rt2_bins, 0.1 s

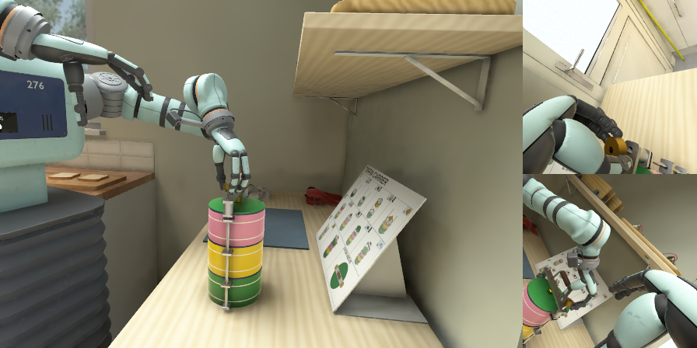R 382 -27 1267, 27 32 -91, 58 70 42, 81, tips 13 -10 103, 20 89 104, 5 90 105. L 494 128 1129, 0 0 -100, -94 34 0, 20, tips 13 -21 104, 20 -53 105, 5 -55 105. Base. Camera 768 -348 1259, -39 90 -19, 91 41 4

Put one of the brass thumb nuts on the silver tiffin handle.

0 128 128 128 128 128 128 0 128 128 128 128 128 128 128 128 128 128 128 127 128 128 128 239 128 127 128 128 128 128 128 128 128 128 128 128
